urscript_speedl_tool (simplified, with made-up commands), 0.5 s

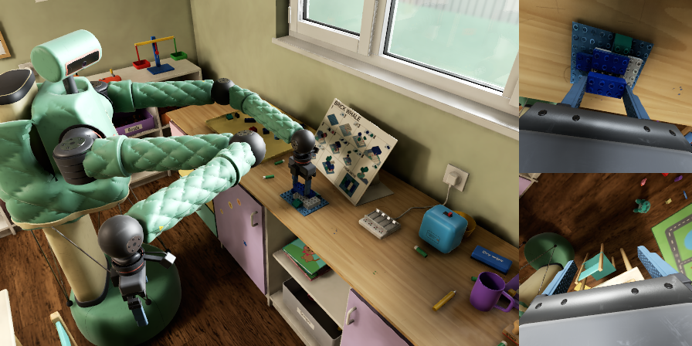R -302 754 553, 0 100 0, 24 0 -97, 110. L 135 916 1180, 0 100 0, 57 0 -82, 62. Camera 1712, -2 58 81, 100 3 0

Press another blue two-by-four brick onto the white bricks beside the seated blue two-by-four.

right: speedl(in_tool([0.000, 0.000, 0.000, 0.00, 0.00, 0.00]), a=5)
right: rq_move(0)
left: speedl(in_tool([0.001, 0.000, 0.037, 0.00, 0.02, 0.00]), a=5)
left: rq_move(133)
